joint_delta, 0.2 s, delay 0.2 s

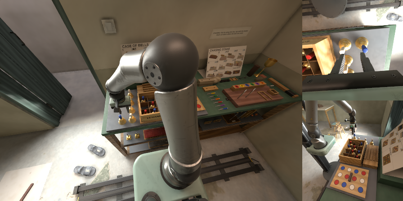R joints -27 17 9 118 -4 46 38, 393 242 150, 0 -1 -100, 0 100 -1, 40. Torso joints 517. Camera 7 136 703, 62 -12 -77, -18 -98 0

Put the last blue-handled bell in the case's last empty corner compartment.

R462548505469488481550500
